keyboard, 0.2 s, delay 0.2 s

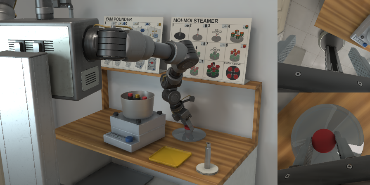R 241 647 1626, 46 87 21, 41 0 -91, 44. L -414 113 1837, 0 100 0, 92 0 -39, 110. Camera 703, -1 27 96, 100 3 0

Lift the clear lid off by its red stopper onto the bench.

R> x10
